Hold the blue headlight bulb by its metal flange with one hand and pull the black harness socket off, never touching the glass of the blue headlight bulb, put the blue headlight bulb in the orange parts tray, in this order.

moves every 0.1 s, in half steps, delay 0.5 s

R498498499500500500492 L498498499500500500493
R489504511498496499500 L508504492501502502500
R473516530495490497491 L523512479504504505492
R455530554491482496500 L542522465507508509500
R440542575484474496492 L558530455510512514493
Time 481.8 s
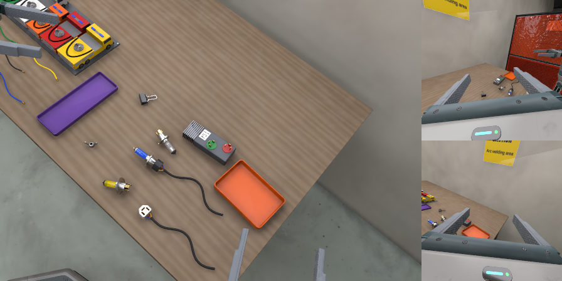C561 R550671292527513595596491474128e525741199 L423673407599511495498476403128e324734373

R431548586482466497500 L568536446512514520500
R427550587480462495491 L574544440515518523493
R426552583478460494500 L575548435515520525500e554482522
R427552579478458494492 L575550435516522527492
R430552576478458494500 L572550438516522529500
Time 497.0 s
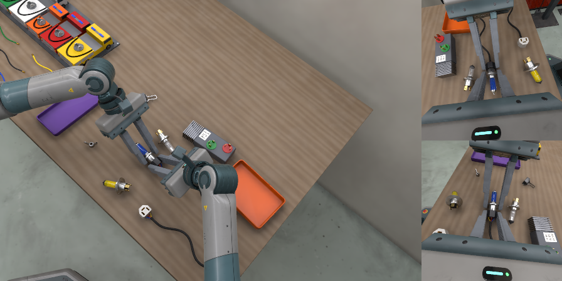C561 R486739360446571545564500577029e522713247 L481738363544582463436500423033e370704371

hold
hold
hold
R501498498
R503498495
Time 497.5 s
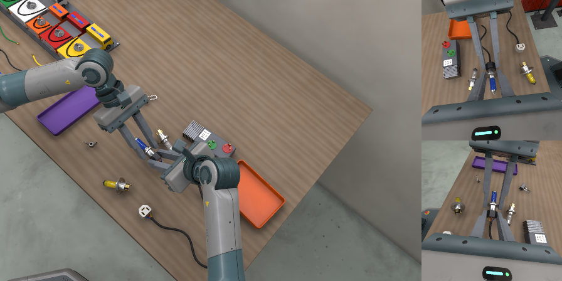C561 R486732360446571545564500577029e525710248 L481731363544582463436500423033e371700373

R509500493
R510500493
R511500495498508501500
R509500495498514501500
R506500492498510501500
R503500489499500498500
R501500489501486496500
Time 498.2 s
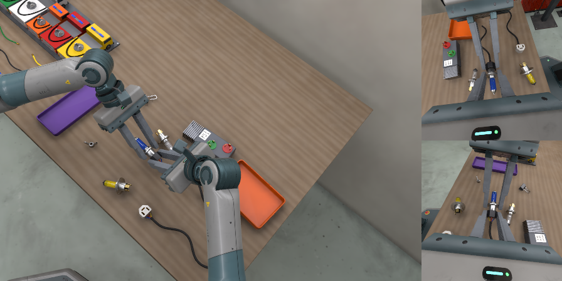C561 R486732359445571545564500577029e525710248 L481731363544582463436500423033e371700373

R502500491503478495500
R505500496501484496500
R508500500499498498500
R508500500496512499500
R508500498494522502500
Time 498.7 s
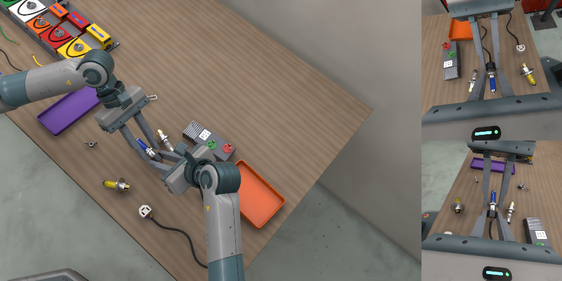C561 R486732359446570547567501575029e525711246 L482731363545581463436500423033e371701373

R506500492496516501500 L493498504502498501500
R503500489499504498500 L492498502
R503500489501488496500e500498508
R502500493503480495500
R505500496501484496500
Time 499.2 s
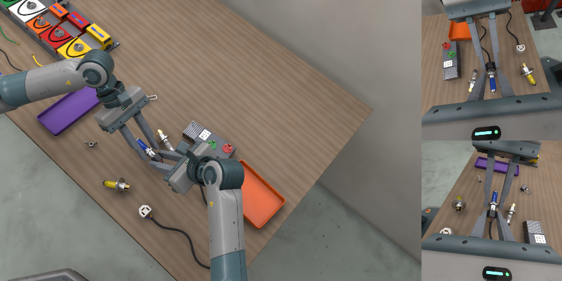C561 R487732359444570544561499579029e525709248 L482731363545581462436500423033e371701373

R508498500499498498500
R508498500496512501500
R507498496494522502500
R504500493496516501500
R501500489499504498500
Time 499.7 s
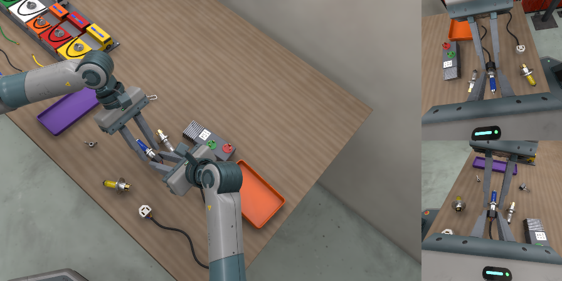C561 R487732358445570545563499578029e525710247 L482731362545581463436500423033e371701373

R502500491501488496500
R504500493503480495500
R505498496501486496500
R508498498499498498500
R505498496498506499500
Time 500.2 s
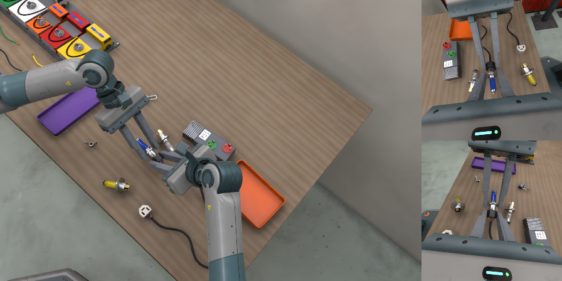C561 R487732359446570547566501575029e525711246 L482731363545581463436500423033e371701373

R505500495498508501500
L491498505
R505500495498504499500
hold
hold
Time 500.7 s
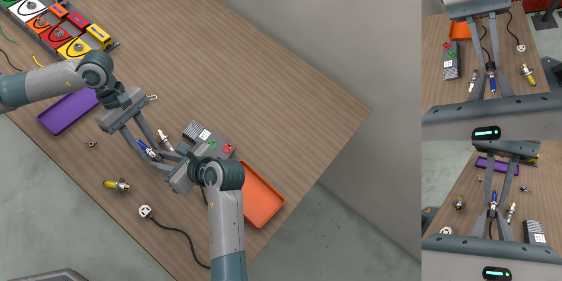C561 R487732359444570544561499579029e525710248 L482731363545581463436500423033e371701373

hold
R505500496
R507500496498502499500
R508500498496510499500
R507500496496516501500
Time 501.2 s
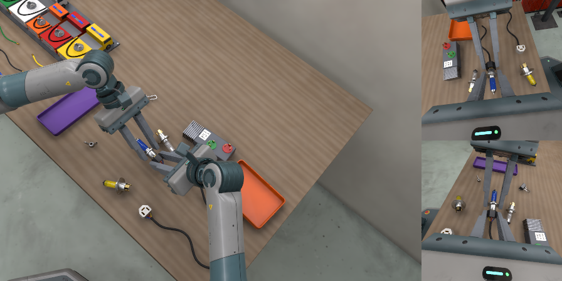C561 R487732359445570545563500578029e525710247 L482731363545581463436500423033e371701373

R504500493498512501500
R504498491499500498500
R504498491501486496500
R504498493502476493500
R505500496501482496500
R508500498499496498500
R508500498496514501500
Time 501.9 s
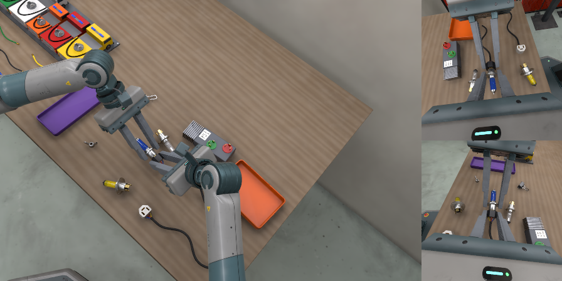C561 R487732359446570547567501574029e525711246 L482731363545581463436500423033e371701373

R507498496494524502500
R504498493
R504500491498504499500
R504500491501486498500
R505500495503476495500
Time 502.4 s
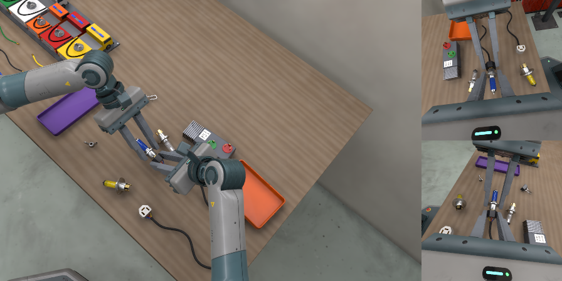C561 R487732359443570543560499580029e526709248 L482731363545581463436500423033e371701373

R507500496503482495500
R508500498499498498500
R507498496496516501500
R507498494494526502500
R504498493496518499500
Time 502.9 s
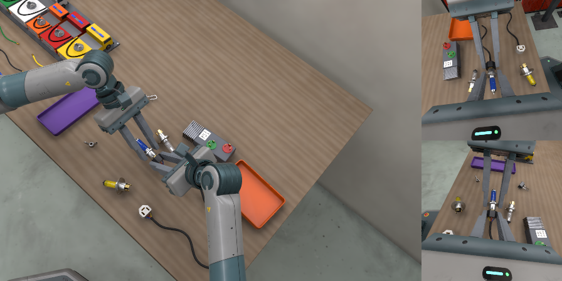C561 R487732358446570546565500576029e525710246 L482731362545581463436500423033e371701373

R504500491498502499500
R504500493501484496500
R505500495503476495500
R505500496501486496500
R507498496499500498500
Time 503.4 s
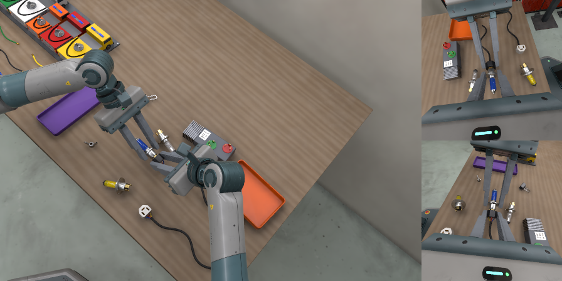C561 R487732358445570546565500576029e526710246 L482731363545581463436500423033e371701373

R510500491498508499500
R513500488498508499500
R515502487498506499500
hold
R501498496
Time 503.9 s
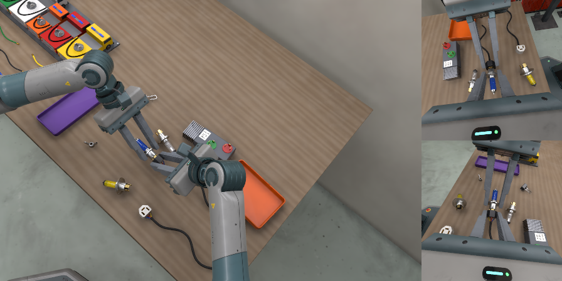C561 R488732358443570543560499580029e526709247 L482731363545581463436500423033e371701373

hold
hold
hold
R499514496
R502528493e488514495
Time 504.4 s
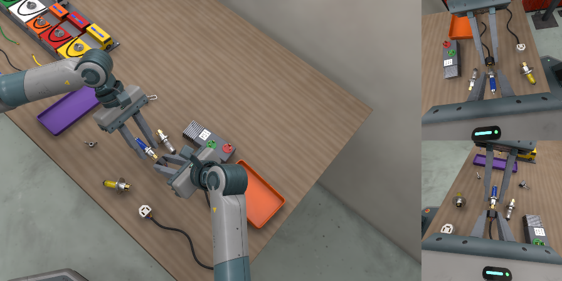C561 R490733357446571545563500577029e527709245 L481731363545582464436500423033e371700373

R502536493
R501532496
R499524498
R498518499498500501515
hold
R498504499500500500500
hold
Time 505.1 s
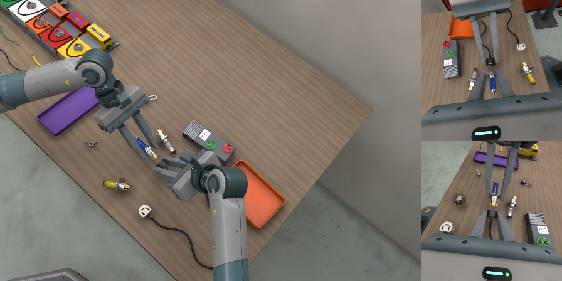C561 R490736356445571545563500577029e526710243 L481731363544582464436500423033e371700373

R499496498 L498496499
R498480499502500501500 L501488496496500493500
R496464501504500505500 L503480495490500488500
R493448504507500509500 L506476492487500483500
R491444507510498512500 L508476492484500482500
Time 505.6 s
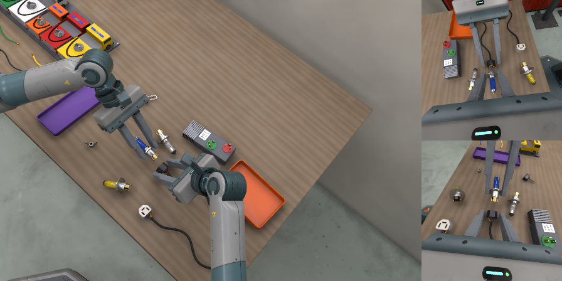C561 R490740356445571544563501577044e525711243 L481731363544582464436500423033e371700373

R486448510510498512500 L511480489487500483500
R484460511508498508500 L512484490487500485500
R480472512 L508490492
R484484511 L503494495
R488492508
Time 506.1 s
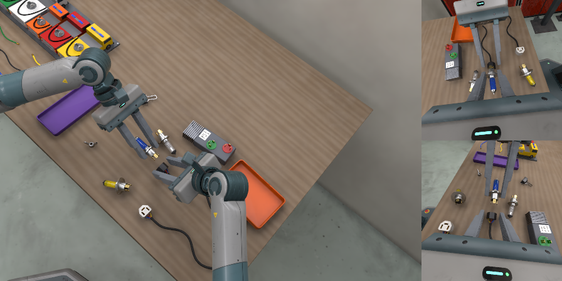C561 R490736356444569546563500577044e525711243 L482729363548578460436500423033e369702372

hold
hold
R498498499500500500460
R498498499500500500460
R498498499500500500462
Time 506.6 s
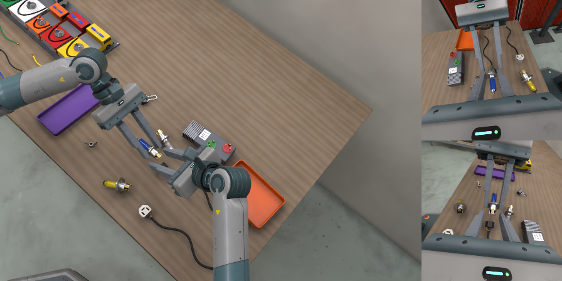C561 R487729358440563549563500578044e525710244 L484726361555570455436500423033e368704371

hold
hold
hold
L498498499500500500532
hold
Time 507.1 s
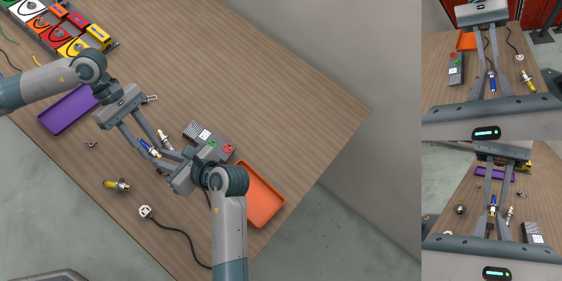C561 R487728359440563549563500578021e525710245 L484726361555570455436500423033e368704371

hold
hold
R510494491 L493486504
R528488480 L482468511e498492507
R555480466500504500500 L469444523
R577474458498508499500 L457426531
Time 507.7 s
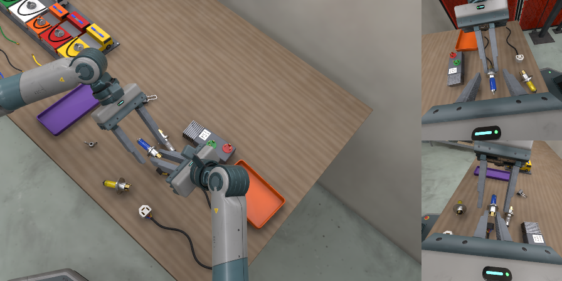C561 R487728359440563549563500578020e525710245 L484726361555570454436500423065e368704371

R597474454495516497500e532472452 L447418540
R611474452493522496500 L441420541
R620480454490530493500 L441428541
R628482454487536491500 L448438537
R631488455487538491500 L460454528
R633494456487540491500 L476472517
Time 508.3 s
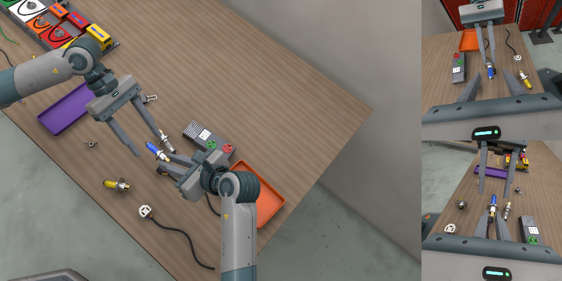C561 R494726355441564550564500577020e528708240 L480719364555570455437500423065e366702373

R630502459487538491500
R628510460489538491500e516476460
R616520461490534493500
R602530465492528492500
R582534473492522494500
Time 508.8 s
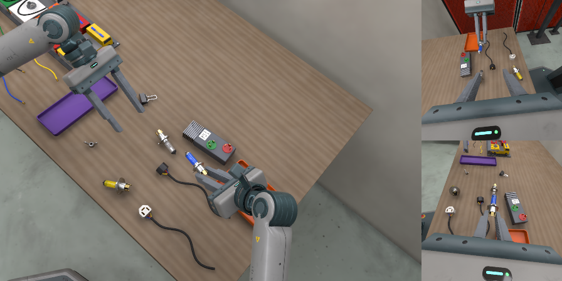C561 R519722345455570556579502562020e536700227 L469705373555570455437500423065e359695379

R562538478495516495500
R539532485497512497500 L498498499
R520518490
R507506496
hold
